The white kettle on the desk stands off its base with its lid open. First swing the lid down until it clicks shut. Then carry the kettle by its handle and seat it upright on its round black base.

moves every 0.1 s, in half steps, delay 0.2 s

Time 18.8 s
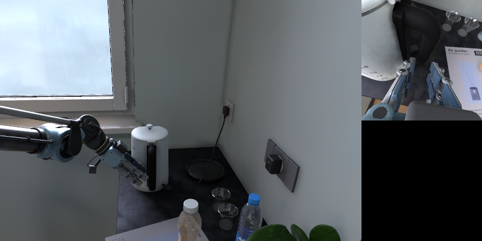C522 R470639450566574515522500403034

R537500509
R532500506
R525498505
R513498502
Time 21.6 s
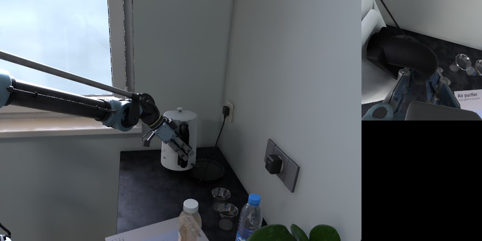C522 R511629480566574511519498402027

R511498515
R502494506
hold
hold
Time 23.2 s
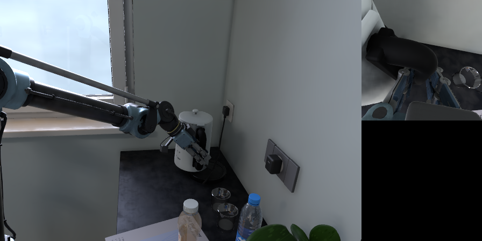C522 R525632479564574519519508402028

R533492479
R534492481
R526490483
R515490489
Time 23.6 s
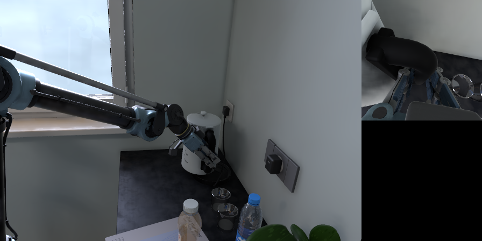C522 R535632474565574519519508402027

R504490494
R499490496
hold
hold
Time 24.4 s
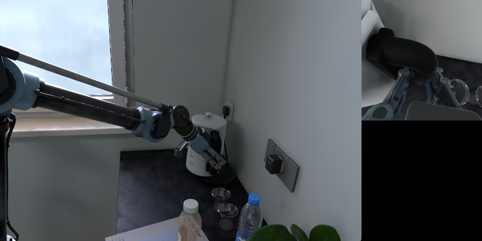C522 R539632472565574518518508402027

R483490499509512501500
R477490501509516501500
R469490502509522501500
R463488502509528501500
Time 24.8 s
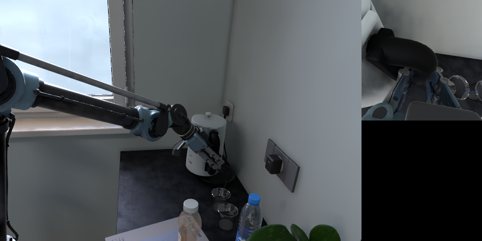C522 R537632471566574514512508401028

R457488504506532500500
R455490504506534500500
R455490504508534499500
R459490503508534499500
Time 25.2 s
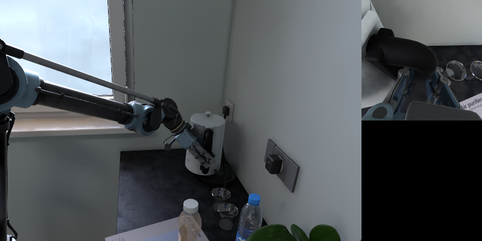C522 R529631472568573498490507401028

R472490499508530499500
R490492495508522498500
R513492489508514498500
R530490484508510498500
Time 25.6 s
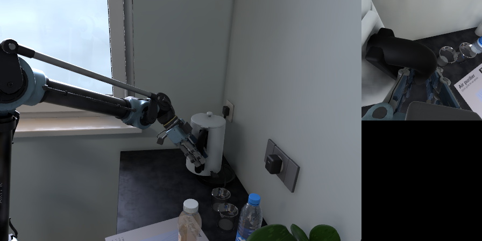C522 R523631472565574482467506406028

R536490482
R534490482509504495500
R525490487509504495500
R516488492
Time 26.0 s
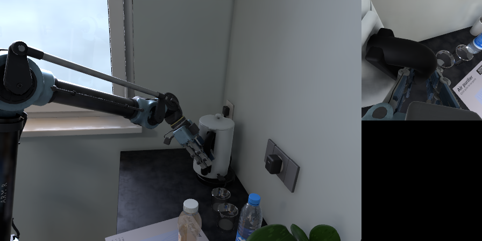C522 R530631468563574477461505408028

R505490496
R497490499508502493500
hold
hold
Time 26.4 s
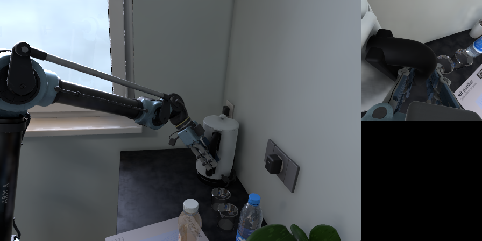C522 R534631467564574477460506409028

hold
hold
hold
R497490499509502495500
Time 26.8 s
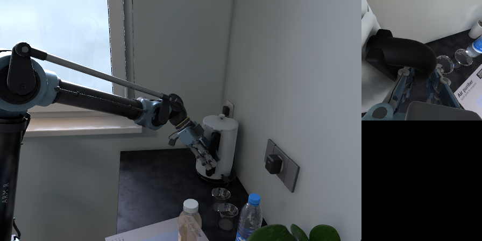C522 R533630467564573476460506409028

hold
hold
R496490501
hold
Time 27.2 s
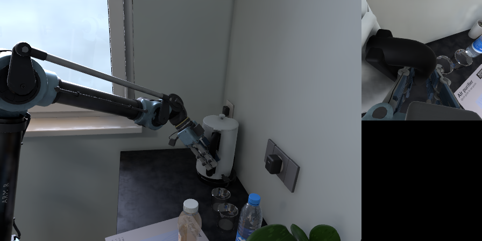C522 R534630466564573476459506409028

R498492501509500495500
R503494501
R509498501508500493500
R515502501508502491500
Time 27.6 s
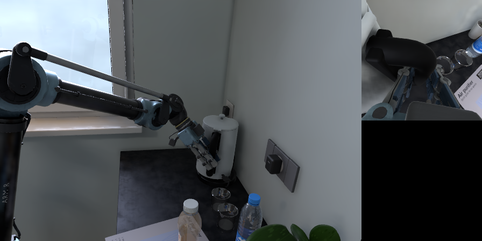C522 R534630467565572476460506409028

R513506502
R505508503507502496500
R498508501
R494506500508500498500
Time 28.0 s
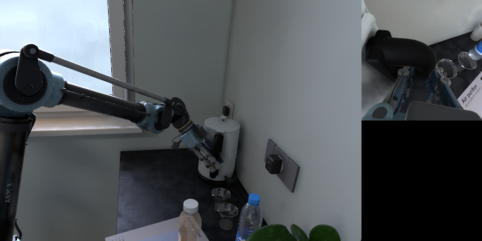C522 R537633467566571475459507409028

R494502500
hold
hold
R497494499503500497500
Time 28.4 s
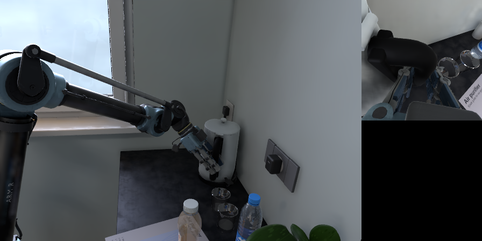C522 R537635467567571476459508409028

R497494499501502496500
R492492501501504496500
R485492505502508499500
R478494509504512501500
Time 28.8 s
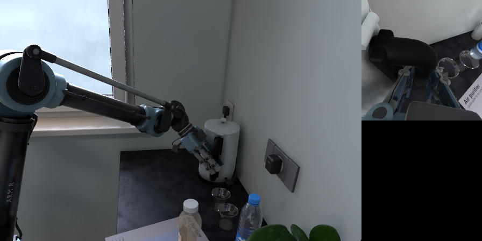C522 R537635467567570475459507409027

R473496513506514500500
R469494514506516500500
R470496516504516501500
R470496516506516500500
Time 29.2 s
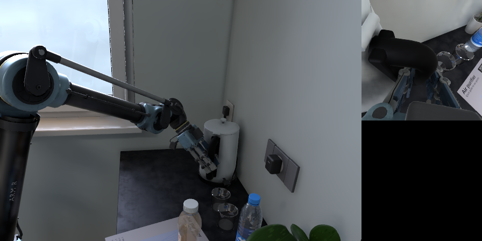C522 R534635468564570469451506413027

R470496516506518500500
R470496516504518501500
R470496518504516499500
R470498516504516499500
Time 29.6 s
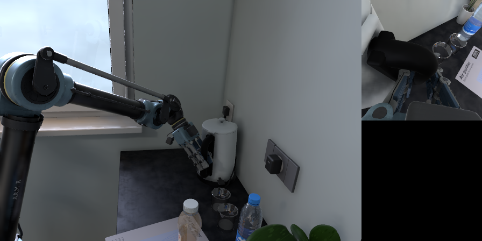C522 R527635472557572460439505421027

R470498518504516499500
R471496520502516499500
R471496520502516499500
R473498519502516499500
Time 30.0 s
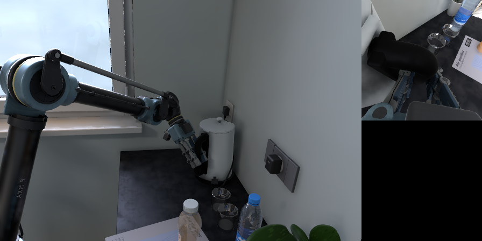C522 R521635476551572454429505430027

R475498519501516497500
R480498515501514496500
R485498511500510494500
R493498504500506494500
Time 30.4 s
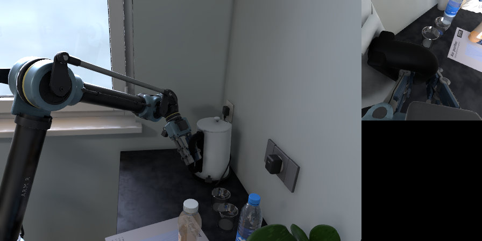C522 R515635480545572447421505439027

hold
R500496500501500496500
hold
hold
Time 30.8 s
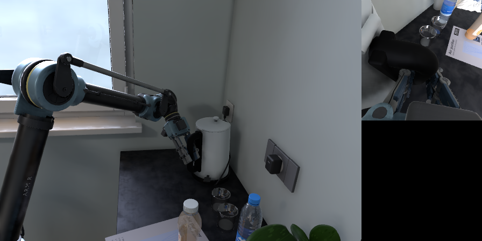C522 R514635480544571445419505442027

R499500498491498499510
R497500499491498499507
R496500501499500498500
hold
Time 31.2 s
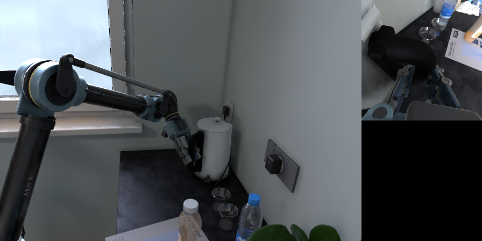C522 R515635480545568442419503441037

R498498501
R490496509
R482496521
R471494533
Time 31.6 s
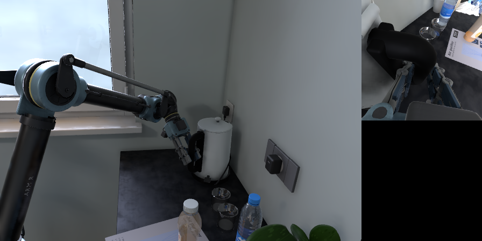C522 R515635480545569443419504441034

R464492539500498500500
R458486539501492502500
R452478528501484504500
R453470503502470506500
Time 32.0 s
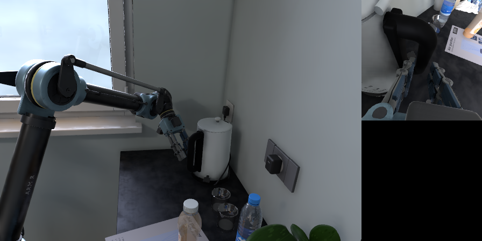C522 R508634488546569443420504440034

R456462481502458508500
R460460469502452508500
R467462464502452508500
R476466457502452508500
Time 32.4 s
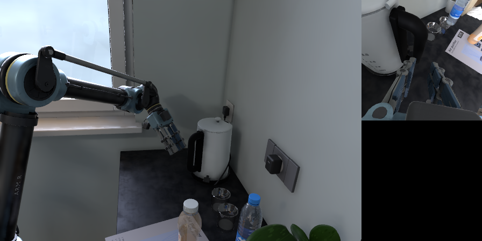C522 R500629488553571454434501425034

R483470453502452506500
R491476448501450504500
R498480444501450502500
R505484439501452502500
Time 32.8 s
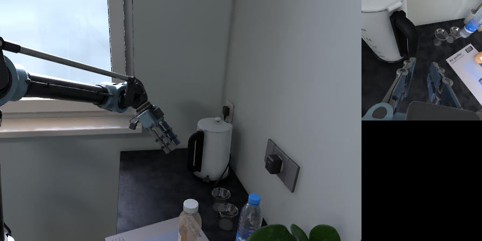C522 R495621478563575480470500405034

R512484435500452500500
R514486434500452500500
R514486434500452500500
R514488439500456500500
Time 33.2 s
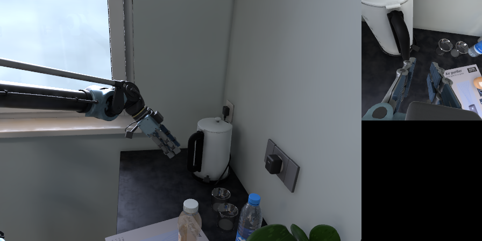C522 R497618465565576504507499400034

R511488444500460500500
R508492460500472500500
R505494475499484498500
R501496489499492498500
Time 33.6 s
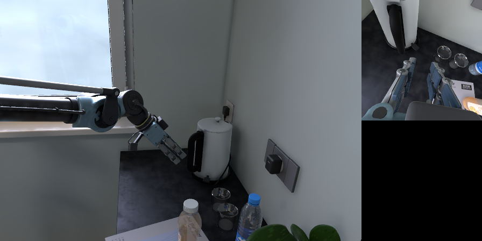C522 R500617454560577523536500407034

hold
hold
hold
hold
R505500496500496500500
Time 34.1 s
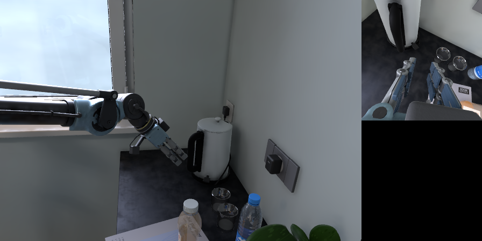C522 R500616450558577528543500410034

R514502491500492500500
R527506485500484500500
R537510479500476500500
R546512474500472500500
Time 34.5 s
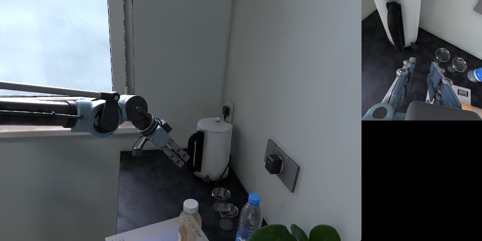C522 R503617449557577530547500412034

R550514473499470498500
R548514474499470498500
R543512476500474500500
R530508482498482501500
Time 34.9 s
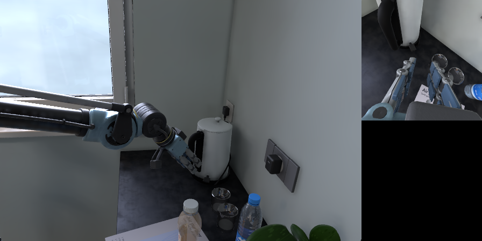C522 R513620444549577542566500424034

R518504490497488499500
R507500496499494498500
hold
hold
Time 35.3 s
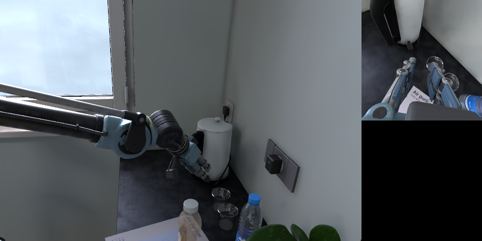C522 R519622441543577548575500433034

hold
hold
hold
hold
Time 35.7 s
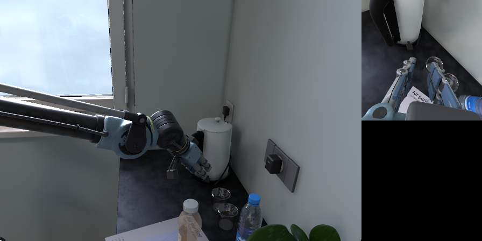C522 R520622441543576548575500434034

hold
hold
hold
hold
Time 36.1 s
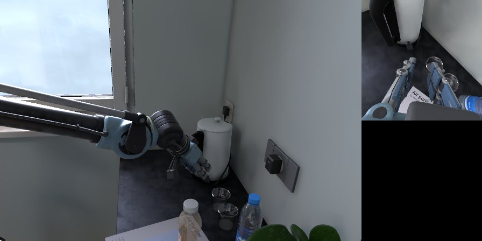C522 R520622441543576548575500434034

done
